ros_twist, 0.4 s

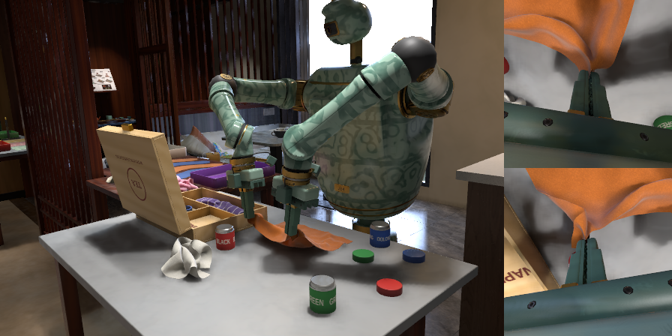R 509 -25 82, 2 15 -99, 1 99 15, 2. L 516 143 83, 4 -13 -99, 1 99 -13, 2. Base. Camera 1170 835 437, -61 -77 -21, -78 63 -5

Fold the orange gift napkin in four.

right_twist: {linear: {x: -0.084, y: -0.008, z: 0.040}, angular: {x: -0.02, y: -0.29, z: -0.04}}
right_gripper: {position: 0.004}
left_twist: {linear: {x: -0.087, y: -0.006, z: 0.042}, angular: {x: 0.01, y: -0.29, z: 0.04}}
left_gripper: {position: 0.004}
cmd_vel: {linear: {x: 0.000, y: 0.000}, angular: {z: 0.000}}
